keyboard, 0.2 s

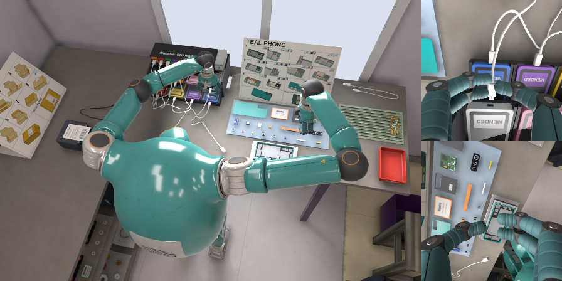R 259 1155 663, 0 100 -1, 14 -1 -99, 14, tips 0 -16 130, 12 15 130, -12 15 131. L -122 1268 930, -1 100 0, -98 -1 22, 4, tips 0 12 129, 12 -8 130, -12 -11 131. Base. Camera 1348, -8 88 47, 100 9 0

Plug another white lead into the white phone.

L> f1 w2 x4
